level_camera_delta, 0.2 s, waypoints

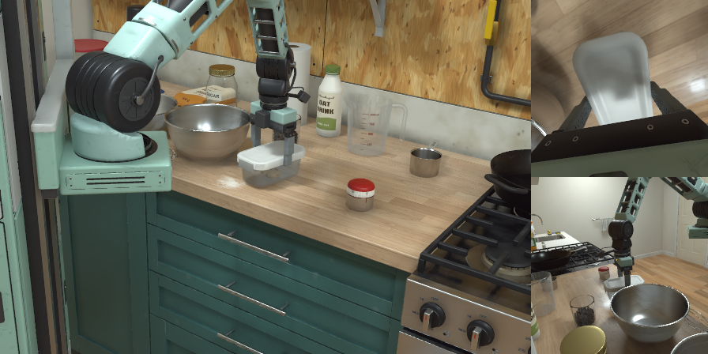R 37 617 1596, 0 100 0, 70 0 -72, 97. Camera 684, 1 39 92, 100 -4 0

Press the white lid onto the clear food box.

R500505500500500500490
